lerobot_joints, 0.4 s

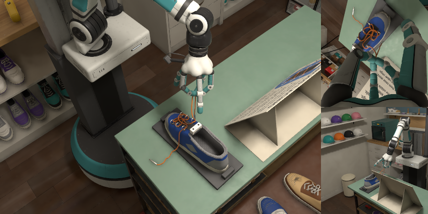R joints -18 11 105 -24 59 -42, 582 75 185, 22 -29 -93, 34 92 -21, 0, tips 0 -6 136, 91 -30 144, 6 4 137, -6 4 137, -91 -30 144. Torso joints 613. Base. Camera 1087 -420 1114, -48 33 -81, 66 75 -8
{"j1.pos": -17.6, "j2.pos": 11.0, "j3.pos": 104.7, "j4.pos": -23.8, "j5.pos": 58.9, "j6.pos": -42.3, "grip.pos": 0, "thumb_x.pos": 0.0, "thumb_y.pos": -6.5, "thumb_z.pos": 135.7, "index_x.pos": 91.3, "index_y.pos": -29.8, "index_z.pos": 143.8, "middle_x.pos": 6.1, "middle_y.pos": 4.2, "middle_z.pos": 137.2, "ring_x.pos": -5.7, "ring_y.pos": 3.6, "ring_z.pos": 136.7, "little_x.pos": -91.4, "little_y.pos": -29.8, "little_z.pos": 144.1, "t1.pos": 612.8, "forward.pos": 0.0, "left.pos": 0.0, "turn_left.pos": 0.0}

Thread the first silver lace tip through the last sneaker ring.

{"j1.pos": -20.6, "j2.pos": 9.1, "j3.pos": 104.3, "j4.pos": -20.5, "j5.pos": 61.3, "j6.pos": -24.4, "grip.pos": 0, "thumb_x.pos": 0.0, "thumb_y.pos": 3.5, "thumb_z.pos": 127.7, "index_x.pos": 90.3, "index_y.pos": -29.8, "index_z.pos": 144.8, "middle_x.pos": -1.9, "middle_y.pos": -2.8, "middle_z.pos": 130.2, "ring_x.pos": 2.3, "ring_y.pos": -2.4, "ring_z.pos": 129.7, "little_x.pos": -91.3, "little_y.pos": -29.8, "little_z.pos": 144.2, "t1.pos": 612.9, "forward.pos": 0.1, "left.pos": 0.0, "turn_left.pos": 0.0}
